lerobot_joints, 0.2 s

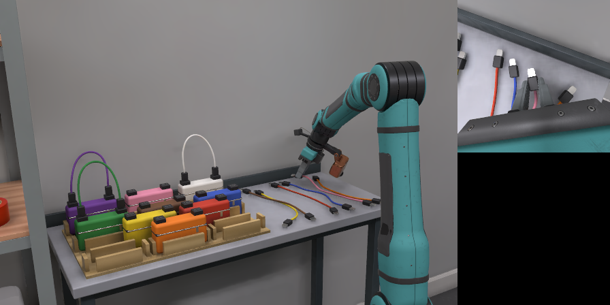R joints 38 6 111 26 48 112, 647 -360 39, 43 8 -90, 26 -96 4, 19. Base. Camera -441 1145 645, 67 -69 -27, -72 -69 -3
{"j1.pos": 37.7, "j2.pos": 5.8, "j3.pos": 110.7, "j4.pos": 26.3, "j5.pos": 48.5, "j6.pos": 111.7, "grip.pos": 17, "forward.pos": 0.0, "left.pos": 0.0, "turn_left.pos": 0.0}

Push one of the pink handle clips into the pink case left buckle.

{"j1.pos": 38.2, "j2.pos": 2.5, "j3.pos": 108.1, "j4.pos": 20.5, "j5.pos": 56.2, "j6.pos": 95.7, "grip.pos": 0, "forward.pos": -0.1, "left.pos": -0.1, "turn_left.pos": 0.0}
